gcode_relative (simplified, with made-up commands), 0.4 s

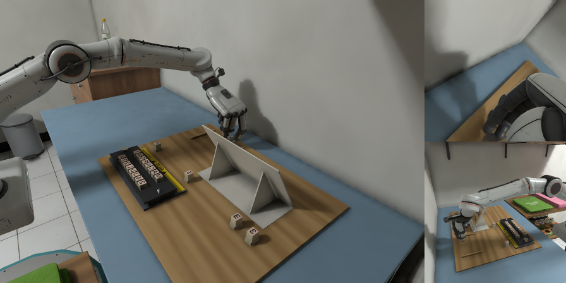R 851 -152 53, 0 0 -100, 28 -96 0, 19, tips 21 44 177, 34 83 178, 8 85 178, -14 59 80, -31 59 73. Base. Camera 295 -808 511, 51 71 -49, 82 -58 0

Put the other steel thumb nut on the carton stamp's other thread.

G91 G1 X-46.7 Y11.1 Z23.3 A0.0 B0.0 C3.0 S3.6
M100 (thumb) 0.8 0.9 -0.9
M100 (index) 0.0 0.1 -1.0
M100 (ring) -0.6 2.1 -0.7
